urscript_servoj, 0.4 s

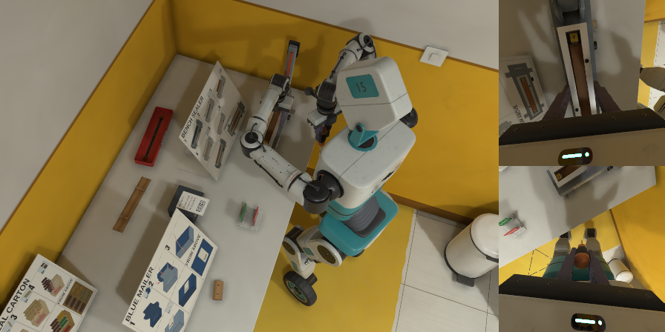R joints 115 11 -74 115 126 -98 -62, 225 -9 298, -9 -5 -99, -15 -99 6, 29. L joints 84 3 -85 71 -97 93 6, 489 -35 98, 0 0 -100, -89 -46 0, 57. Torso joints 330. Base. Camera -258 925 1788, 33 -37 -87, -69 -72 4
servoj([2.0007, 0.1925, -1.2923, 2.0000, 2.2076, -1.7174, -1.0761]) # right
rq_move(198) # right
servoj([1.4671, 0.0487, -1.4759, 1.2475, -1.6966, 1.6220, 0.0965]) # left
rq_move(141) # left
set_torso([0.330])
set_base([0.000, 0.000, 0.0000])

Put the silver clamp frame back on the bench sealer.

servoj([2.0015, 0.1925, -1.2916, 2.0005, 2.2084, -1.7175, -1.0752]) # right
rq_move(255) # right
servoj([1.4403, 0.0417, -1.4379, 1.1271, -1.6235, 1.6292, -0.0226]) # left
rq_move(161) # left
set_base([0.000, 0.000, -0.0001])
